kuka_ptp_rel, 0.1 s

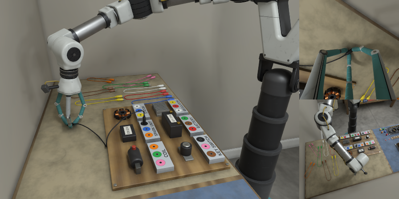R joints 77 46 -97 56 -97 67 -54, 651 -403 5, 9 -12 -99, -38 -92 7, 15, tips 0 -12 200, 15 9 200, -10 6 200. Torso joints 465. Base. Camera 785 384 474, -48 -76 -44, -85 53 0

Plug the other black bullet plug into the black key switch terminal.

GRIP(0.5)
SET_thumb({thumb_x 0.0, thumb_y 0.9, thumb_z -0.2})
